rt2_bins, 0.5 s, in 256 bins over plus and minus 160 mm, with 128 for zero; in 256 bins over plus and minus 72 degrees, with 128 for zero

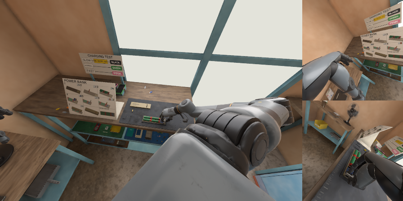R 314 -412 888, 6 6 -100, 81 59 8, 13, tips 16 32 123, 25 62 125, 6 61 124, -13 41 65. L 538 176 1288, 0 0 -100, -100 0 0, 96, tips 17 13 122, 29 -106 123, 6 -107 125, -18 -107 121. Base. Head -44 49. Camera 106 -55 1580, 47 -46 -75, -70 -72 0

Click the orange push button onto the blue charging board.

0 139 113 158 126 131 108 221 128 128 128 128 128 128 128 128 128 128 127 129 128 128 128 128 128 128 0 128 128 128 128 128 128 128 128 128 128 128 128 128 128 128 128 128
